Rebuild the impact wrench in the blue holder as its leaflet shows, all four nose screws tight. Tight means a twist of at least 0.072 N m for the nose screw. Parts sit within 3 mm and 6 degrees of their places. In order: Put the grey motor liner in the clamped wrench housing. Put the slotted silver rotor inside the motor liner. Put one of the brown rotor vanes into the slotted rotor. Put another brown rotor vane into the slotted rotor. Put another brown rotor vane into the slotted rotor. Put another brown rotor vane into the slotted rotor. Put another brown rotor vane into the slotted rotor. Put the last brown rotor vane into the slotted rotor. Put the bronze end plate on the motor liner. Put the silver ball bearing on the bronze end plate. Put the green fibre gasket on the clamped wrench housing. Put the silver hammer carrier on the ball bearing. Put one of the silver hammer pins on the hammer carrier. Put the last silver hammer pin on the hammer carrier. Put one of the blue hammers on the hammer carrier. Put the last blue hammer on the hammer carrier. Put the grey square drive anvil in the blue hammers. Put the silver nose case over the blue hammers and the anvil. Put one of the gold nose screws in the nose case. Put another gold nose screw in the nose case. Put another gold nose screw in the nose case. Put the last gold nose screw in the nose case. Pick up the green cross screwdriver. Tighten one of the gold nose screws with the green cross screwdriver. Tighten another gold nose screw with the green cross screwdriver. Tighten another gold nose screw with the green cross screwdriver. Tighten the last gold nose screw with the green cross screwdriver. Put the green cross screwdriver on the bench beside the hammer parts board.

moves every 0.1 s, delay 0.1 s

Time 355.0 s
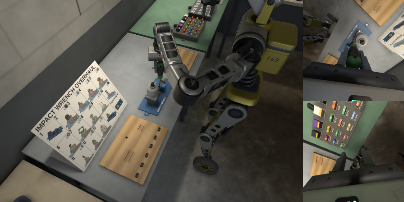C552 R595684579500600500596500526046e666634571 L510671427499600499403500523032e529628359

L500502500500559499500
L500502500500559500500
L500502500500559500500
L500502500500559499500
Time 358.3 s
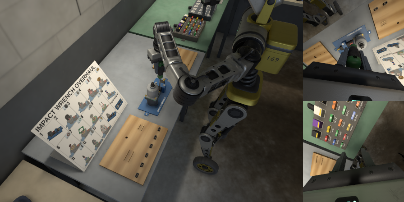C552 R594684579500600500596500526046e666633571 L510670427501600499420500439032e529627359

L500500500500444500500
L500499500500444500500
L500500500500444500500
L500500500500444500500e501498499
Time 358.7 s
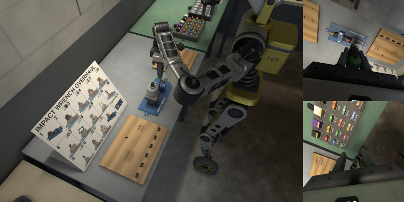C552 R594684579500600500596500526046e666633571 L510670427501600500494500400032e530627359

L500500500500448500500
L500502500500468500500
L500504500500492500500
L501503500500515500500
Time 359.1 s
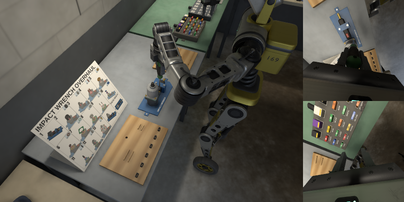C552 R594684579500600500596500526046e666633571 L510671427501600500552500414032e530626358

L500502500500534500500
L500502500500547500500e500499500
L500502500500555499500
L500502500500559500500
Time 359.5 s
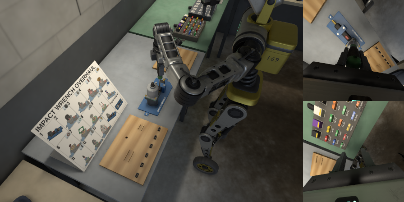C552 R594684579500600500596500526046e666633571 L510671427501600500499500400032e530626359

L500502500500559500500
L500502500500559500500
L500502500500559499500e500499500
L499502500500559499500
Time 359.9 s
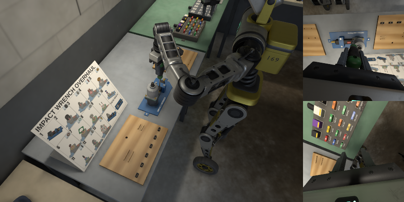C552 R595685579500600500596500526046e666633571 L510671427500600499421500439032e530627359

L500502500500559500500
L500502500500559500500
L500502500500560500500
L499502500500560499500
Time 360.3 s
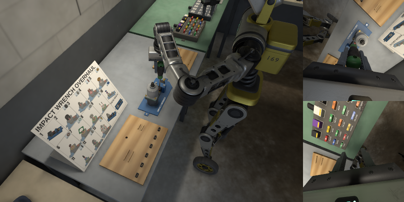C552 R595684579500600500596500526046e666633571 L510671427500600499403500523032e529628359

L499502500500559499500e501500498
L500502500500559500500
L500502500500559500500
L500502500500559500500
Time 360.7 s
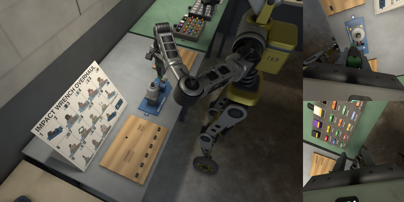C552 R594684579500600500596500526046e666633571 L510671427499600499448500585032e530628359

L500502500500559500500
L500502500500559500500e501500499
L499502500500559499500
L499502500500559499500
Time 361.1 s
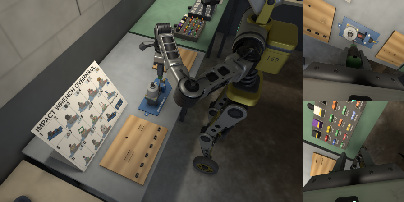C552 R594684579500600500596500526046e666633571 L510671427499600500545500590032e530629358

L500502500500555500500
L500502500500534500500
L500502500500512500500
hold
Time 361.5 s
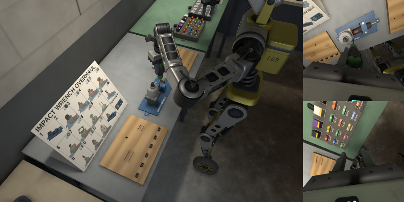C552 R595684579500600500596500526046e666633571 L510671427499600501589500546032e530630358

hold
L500499500500498500500
L499497500500491500500
L499497500500472500500e501495498
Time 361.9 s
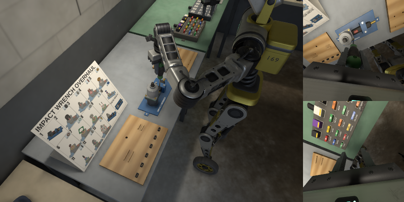C552 R594685579500600500596500526046e666633571 L510671427499600500588500548032e530630359

L500498500500453500500
L500500500500446500500
L500500500500444500500
L500500500500444500500
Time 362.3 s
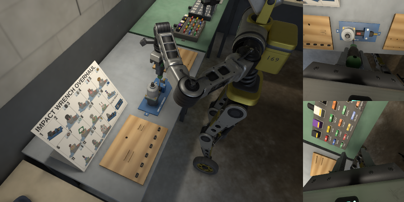C552 R594684579500600500596500526046e666633571 L510671427499600500536501593032e529629359

L500499500500444501500
L500499500500444501500e500496501
L500500500500444500500
L500500500501444500500
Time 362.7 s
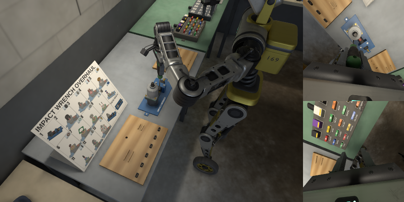C552 R594685579500600500596500526046e666634571 L510671427499600499453501588032e529628359

L500500500500444500500
L501500500500444500500e500495501
L501500500500444500500
L500500500500443501500
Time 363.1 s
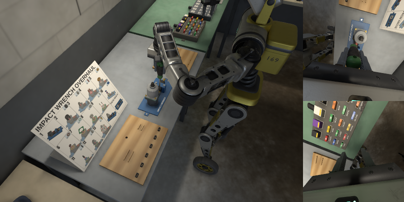C552 R594684579500600500596500526046e666634571 L510671427500600498405501532032e529627359

L500500500500443500500
L500499500500444500500
L500500500500444500500
L500500500500444500500e501497499
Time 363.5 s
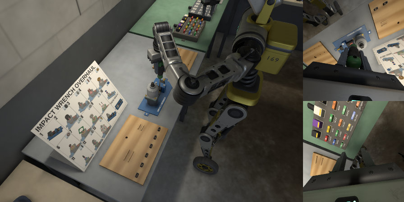C552 R594684579500600500596500526046e666633571 L510671427501600499414500448032e529627359

L500500500500444500500
L500499500500444500500
L501500500500444500500
L500500500500444500500
